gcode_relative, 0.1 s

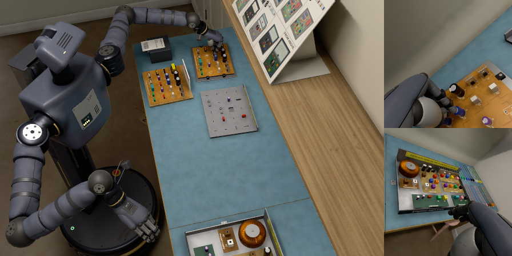R 544 -277 224, 0 0 -100, 100 0 0, 96, tips 15 -12 123, 21 106 124, 4 106 125, -13 107 122, -28 104 102. L 275 740 64, 0 0 -100, -80 -60 0, 0, tips 9 -50 121, 20 -44 123, 6 -44 67, -10 -41 60, -22 -41 55. Base. Camera 1069 -729 1486, -35 53 -77, 87 50 -6

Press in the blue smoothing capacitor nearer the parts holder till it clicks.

T2 G91 G1 X0.2 Y-0.3 Z-4.4
T2 M100 (thumb) -0.9 2.1 0.4
T2 M100 (index) 0.5 -1.9 0.6
T2 M100 (middle) 0.0 -0.4 1.0
T2 M100 (ring) 0.4 0.0 1.1
T2 M100 (little) 0.3 0.1 0.9
